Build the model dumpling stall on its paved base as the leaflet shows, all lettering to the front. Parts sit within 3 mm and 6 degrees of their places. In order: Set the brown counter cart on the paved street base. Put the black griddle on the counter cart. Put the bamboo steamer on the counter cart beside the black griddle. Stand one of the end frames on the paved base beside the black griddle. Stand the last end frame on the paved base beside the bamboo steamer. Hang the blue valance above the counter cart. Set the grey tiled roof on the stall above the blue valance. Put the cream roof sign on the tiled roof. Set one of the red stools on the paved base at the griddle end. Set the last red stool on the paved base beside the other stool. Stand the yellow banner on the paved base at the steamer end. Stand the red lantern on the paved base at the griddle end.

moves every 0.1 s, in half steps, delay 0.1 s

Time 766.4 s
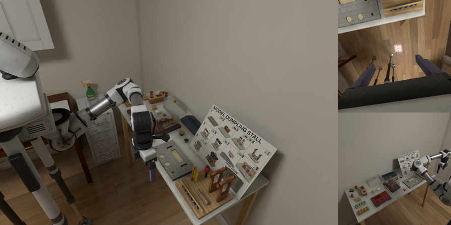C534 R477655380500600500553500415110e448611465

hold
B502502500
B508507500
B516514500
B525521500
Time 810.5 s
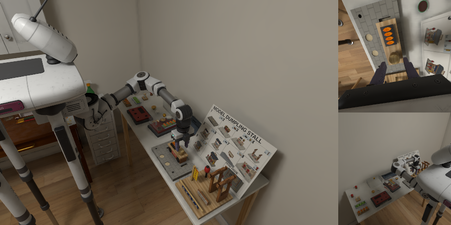C534 R518686442500600500588500548046e462621513

R529422460505536503500
R529426460507538502500
R529436460506538500500
R529446460506538500500
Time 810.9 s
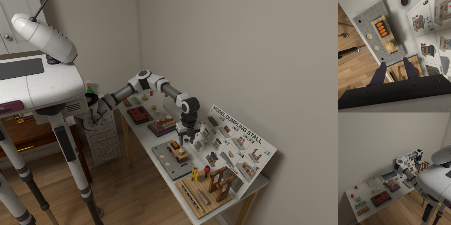C534 R523671435499600503597500526046e468616504

R531456459506538500500
R529464460506540500500
R529472460506540500500
R531476459506538499500
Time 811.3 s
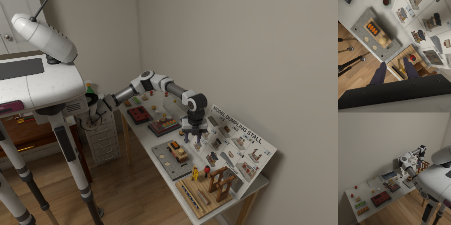C534 R529661426500600508600500499046e473613493

R531480459506538499500
R531482459506538499500
R531484459506538499500
R531486459505538497500
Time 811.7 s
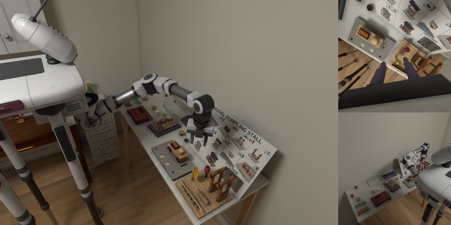C534 R535657418503599512596500472046e478612482

R531490459505538497500
R531494459505538497500
R532500457505538497500
R532510457505538495500
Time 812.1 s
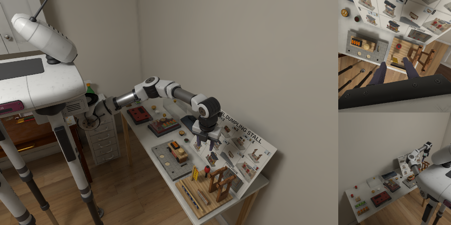C534 R541654410508599514585500448046e481612472

R533520459505540495500
R531530459505538495500
R531536459503536495500
R528540462503534495500
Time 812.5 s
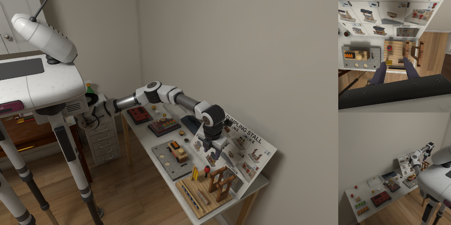C534 R548658401515598514568500427046e483615463

R525538469503530495500
R519534477501522496500
R515532488500512498500
R509526496500506500500
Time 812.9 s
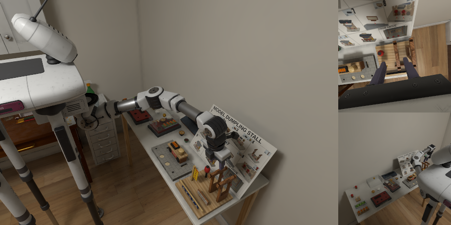C534 R553665395520597512552500414046e485619458

hold
hold
hold
hold
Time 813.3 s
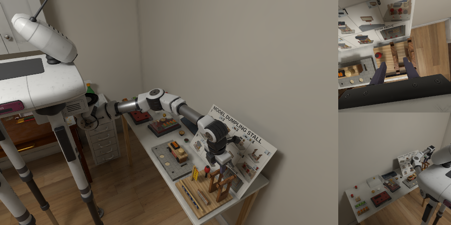C534 R554669394521597512549500413046e486621458

hold
R502516500500500498490
R502532501
R507546502500502498500
R509546504
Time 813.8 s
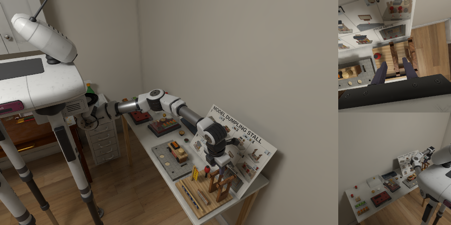C534 R554673394522597512549499413037e486622459

R507540504
R505530505
R505516503
hold
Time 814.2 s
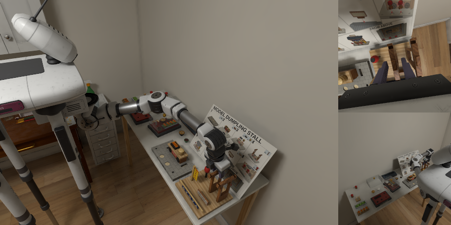C534 R556680395522597511549499413036e487626460

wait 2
R498500500500500500464
hold
R500500500
hold
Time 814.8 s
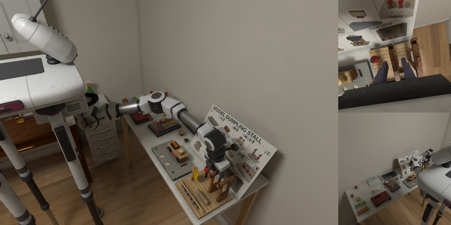C534 R556680395522597511549499413035e487626460

hold
hold
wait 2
R500494500
R500482500
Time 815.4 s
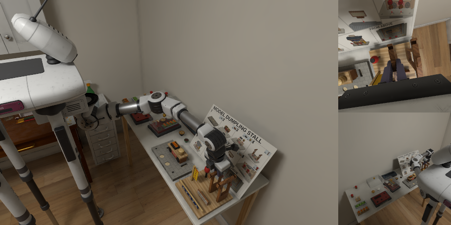C534 R556680395522597511549499413011e487626460

R500466500
R500454500
R497438505
R492420517
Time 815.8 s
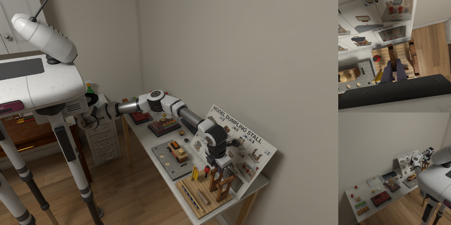C534 R556673395522597511549499413011e486624459

R480410536
R468416560
R454432578
R442446587
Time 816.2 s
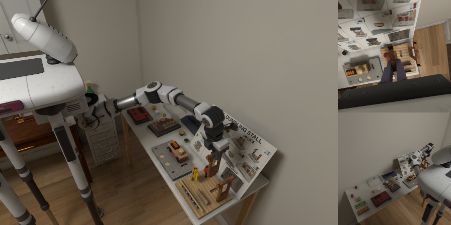C534 R551657404523597511549499413011e483615465

R432460589
R428474590
R429486594
R429496596
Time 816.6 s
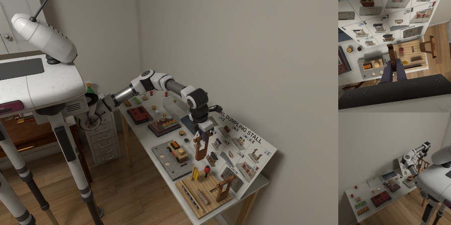C534 R538649422523597511549499413011e475608486

R434502599e439506600
R437510603
R440518604
R437522601
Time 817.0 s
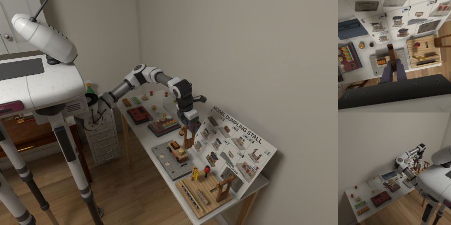C534 R525650442523597512549499413011e462608506

R430524592
R420526582
R419538570
R426558560500498502500
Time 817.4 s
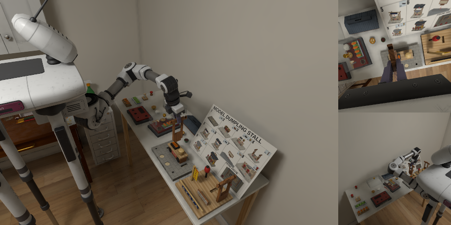C534 R510655459523597512549499413011e446612523

R449572544
R476576527
R497564511
R503548505
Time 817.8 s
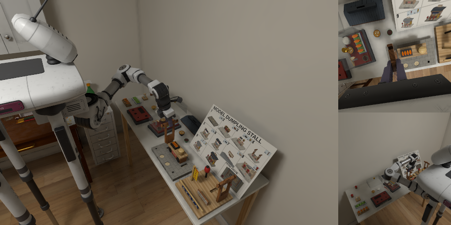C534 R502669467522597512549500413011e435619532

R502528501
hold
R500502500
hold
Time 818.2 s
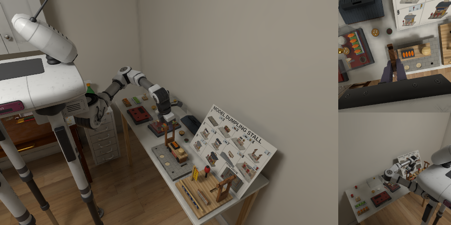C534 R502674468522597512549500413011e435622533

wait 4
R502502500
R502506500500502500500
R502510500
R500512500
R500512502
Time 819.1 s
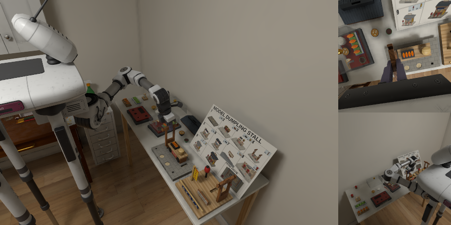C534 R503675468522597512549500413011e435623533

R500512500
R500510500
R500510500
R500510500
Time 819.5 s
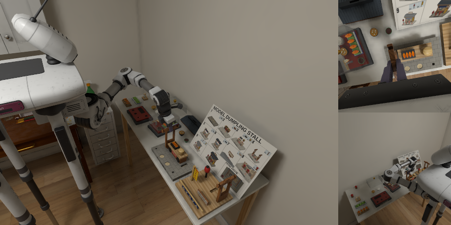C534 R503677468522597512549500413011e435624533

R500512500
R500512500
R500512500
R500508500
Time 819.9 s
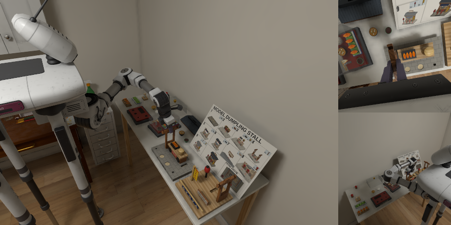C534 R503679468522597512549500413011e435625533

hold
hold
R500500500
hold
hold
hold
R500500500500500500525
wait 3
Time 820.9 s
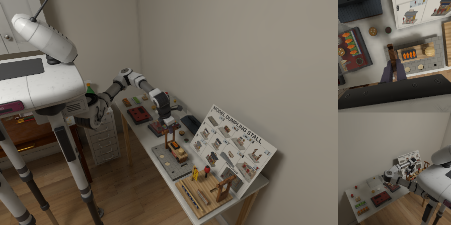C534 R503680468522597512549500413011e435625533

hold
hold
hold
R498488499
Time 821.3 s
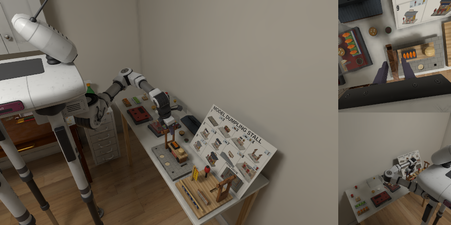C534 R503680468522597512549500413036e435625533

R493472496
R490454494
R491446490
R512456466
